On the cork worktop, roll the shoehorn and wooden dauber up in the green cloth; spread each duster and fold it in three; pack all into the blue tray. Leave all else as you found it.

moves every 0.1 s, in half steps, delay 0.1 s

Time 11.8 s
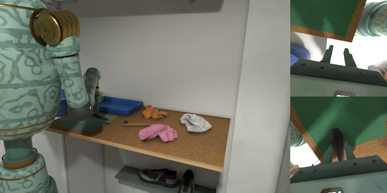C515 R429601518501600500549499587034e435567449 L368586531500600500457500410035e298548529

R430504530500494500500e475490532
R432504530e487488533
R438504527500496502500e493488533
R446504523500496502500e496488528
R455502518e498490524
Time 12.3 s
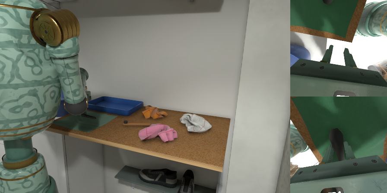C515 R412602526500600500545500589034e429564458 L368586531500600500457500410035e298548529

R467502513502498500500e500492520
R482502506
R494500503500498502500
hold
hold
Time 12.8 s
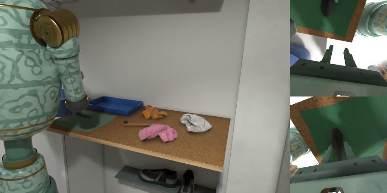C515 R406603529500600500543500590034e428562462 L368586531500600500457500410035e298548529

hold
Re514498503
Re527494508
R500502498e525496508
R500510500e504500500
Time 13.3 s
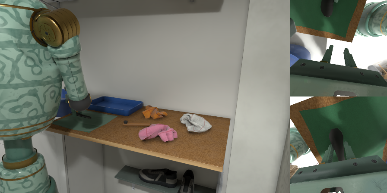C515 R406603529500600500543500590034e431561463 L368586531500600500457500410035e298548529

R496520500e483504491
R494526499
R494528499
R496524500e490502497
R496516500e500502500
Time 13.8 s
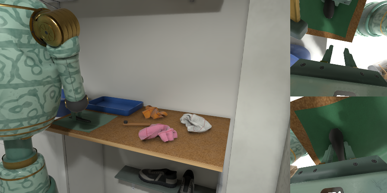C515 R404609529500600500543500590034e428562462 L368586531500600500457500410035e298548529

R498508500
hold
hold
R500500498500502500518
hold
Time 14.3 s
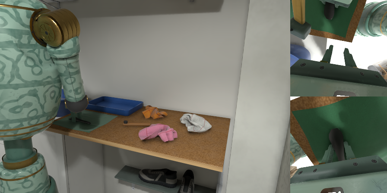C515 R404611529500600500543500590036e428562461 L368586531500600500457500410035e298548529

hold
R500498500
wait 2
R502482500
R504466498500502500500
R506458495500504500500
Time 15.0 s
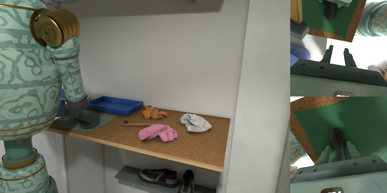C515 R404608529500600500544500590052e429562462 L368586531500600500457500410035e298548529

R506460495500504500500
R508470495500506500500
R510482495500508500500
R514488495498512500500
R518492494498514500500
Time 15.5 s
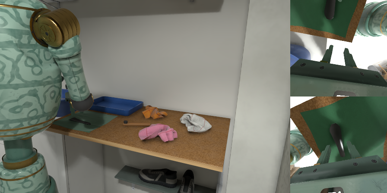C515 R406600528500600501549499587052e433562463 L368586531500600500457500410035e298548529

R520492496500518500500e516498499
R522492496500522500500
R524492496500524500500
R526494494500526500500
R528492496500528500500
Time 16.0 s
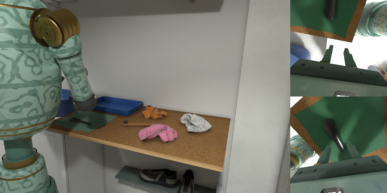C515 R412598527500600500565500576052e437562462 L368586531500600500457500410035e298548529

R532494495500530500500
R534494495500532500500
R534494495498534500500
R536494495498536500500e516502495
R536496495500536500500e515502491
